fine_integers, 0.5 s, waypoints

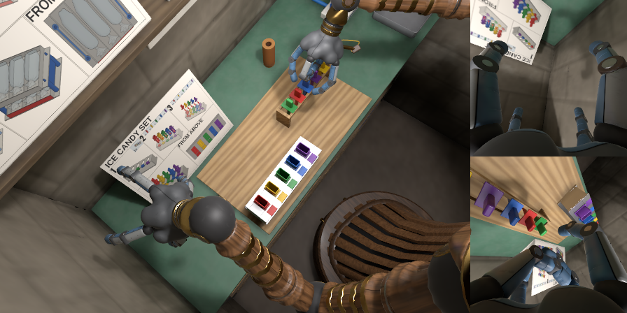R 636 -22 214, -12 53 -84, -16 82 54, 0, tips 0 35 115, 40 0 179, 0 -7 139, -39 0 179. L 566 575 423, 59 40 -71, -80 12 -59, 195, tips 0 110 179, 110 0 179, 0 -110 179, -110 0 179. Base. Camera 271 431 1211, 31 -11 -94, -63 -77 -11
63575,-2166,21425,2854,-29361,-8669,0,0,3493,11490,3965,-4,17908,-37,-692,13915,-3938,26,17931,56567,57505,42262,-16855,16567,-1944,19540,0,10978,17882,10983,0,17879,1,-10983,17879,-10983,2,17879,0,0,0

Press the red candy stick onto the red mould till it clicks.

66263,-3445,18295,2959,-29485,-8442,0,0,3391,12139,3975,5,17903,-27,-1436,12929,-3950,17,17927,56546,57484,42279,-16861,16570,-1950,19540,0,10979,17881,10987,0,17877,1,-10987,17877,-10987,2,17877,25,16,1
